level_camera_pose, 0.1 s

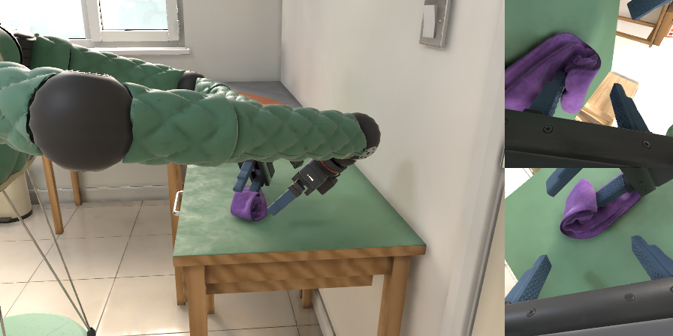R 69 385 846, -61 74 29, 43 0 90, 106. L -21 397 882, -36 53 -77, -23 -85 -48, 60. Base. Camera 1220, 0 35 94, 100 0 0
R517596461439574529543500590106 L495599470464553423477415452060 B500500500

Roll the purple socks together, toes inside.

L495599470465556425476417450065
